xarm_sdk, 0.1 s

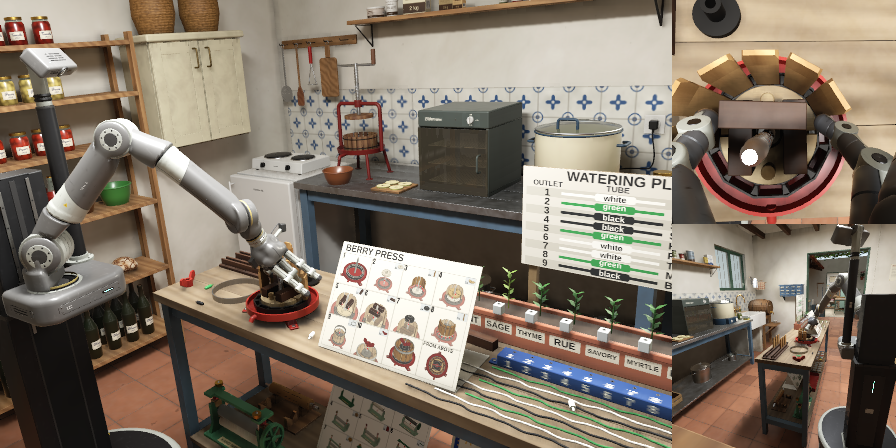R 549 456 116, 10 49 -87, 98 -20 0, 99, tips 0 -79 176, 30 126 156, 0 43 181, -30 126 156. Base. Camera 1625 -811 799, -54 79 -30, 83 55 -8
arm.set_servo_cartesian([549.5, 456.1, 115.9, -180.0, -30.0, 78.5])
arm.set_gripper_position(551)
arm.move_thumb(0.0, -79.3, 175.6)
arm.move_index(30.3, 126.2, 155.6)
arm.move_middle(0.0, 42.6, 181.1)
arm.move_ring(-30.3, 125.5, 156.2)
base.move(0.0, 0.0, 0.0)

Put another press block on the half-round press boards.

arm.set_servo_cartesian([545.3, 458.6, 115.8, -179.6, -30.1, 78.4])
arm.set_gripper_position(573)
arm.move_thumb(0.0, -85.3, 172.6)
arm.move_index(30.3, 128.4, 153.1)
arm.move_middle(0.0, 40.2, 181.0)
arm.move_ring(-30.3, 127.7, 154.0)
